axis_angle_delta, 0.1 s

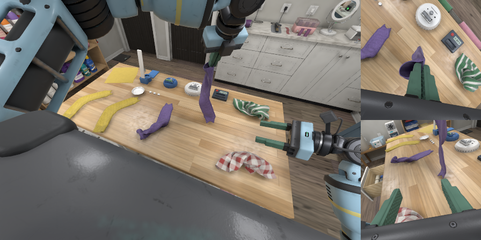R 464 -142 1018, 17 92 -34, 98 -18 -2, 68. L 588 85 1157, 33 20 -92, 56 -83 2, 2. Base. Head 22 52. Camera 139 28 1385, 57 23 -79, 38 -93 0

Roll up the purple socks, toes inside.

right position: 0.0 0.0 -0.1; rotation: 0.25 0.97 -0.05 0.1
left position: 1.6 -1.7 2.0; rotation: 0.32 -0.46 -0.83 4.0; gripper: 0.1
base: 0.0 0.0 0.0
